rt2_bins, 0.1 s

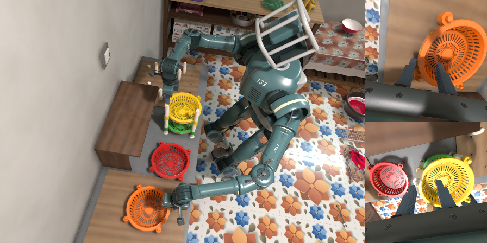R 519 -48 294, 0 1 -100, -37 -93 -1, 40. L 614 411 107, 22 -7 -97, 91 -33 23, 40. Base. Camera 713 675 1219, -20 -52 -83, -96 25 8

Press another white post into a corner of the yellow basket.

0 123 117 126 128 128 128 162 128 128 128 128 128 128 163 128 128 128
